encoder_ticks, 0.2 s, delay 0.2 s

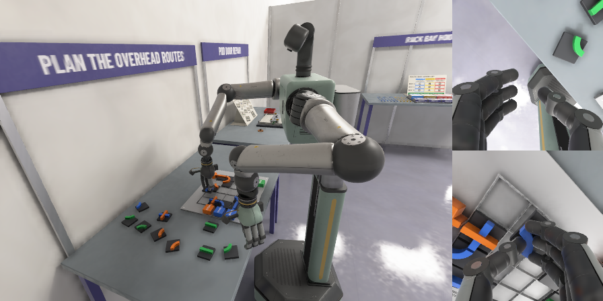R joints 94 -9 -128 77 -56 10 -122, 511 49 888, 3 -5 -100, 50 -87 6, 6, tips 0 -11 144, 23 6 146, 0 13 147, -23 6 146. L joints 97 99 -113 131 -81 -13 -120, 277 461 963, -3 5 -100, 48 -88 -5, 25, tips 0 22 144, 23 -20 146, 0 -20 146, -23 -20 146. Torso joints 835. Base. Camera 253 1017 1550, 14 -90 -41, -99 -13 -6
3118,1950,597,2920,1410,2164,655,6,0,-11,144,23,6,146,0,13,147,-23,6,146,3153,3175,761,3535,1124,1903,681,25,0,22,144,23,-20,146,0,-20,146,-23,-20,146,835,0,0,2048

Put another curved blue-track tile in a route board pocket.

3070,1944,607,2884,1391,2126,616,0,0,9,134,23,-3,141,0,-3,140,-23,-3,141,3153,3176,761,3535,1124,1903,681,25,0,22,145,23,-21,146,0,-21,146,-23,-21,146,835,0,0,2048
